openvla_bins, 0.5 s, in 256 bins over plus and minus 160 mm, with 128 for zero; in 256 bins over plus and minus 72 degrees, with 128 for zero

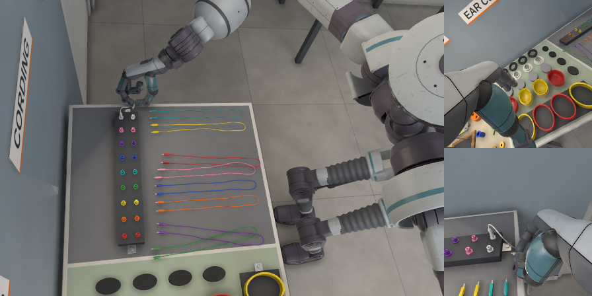R -276 -135 1232, -26 87 42, -97 -25 -8, 0, tips 24 47 133, 27 67 136, 9 55 79. L 217 433 757, -19 45 87, 98 -1 22, 119, tips 21 14 152, 30 -130 154, 6 -130 154. Base. Camera 1068, 19 -45 -87

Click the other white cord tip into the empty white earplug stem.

130 124 120 128 128 128 1 129 130 127 129 126 127 128 128 128 128 128 128 128 128 128 255 128 128 128 128 128 128 128 128 128 128 128 128
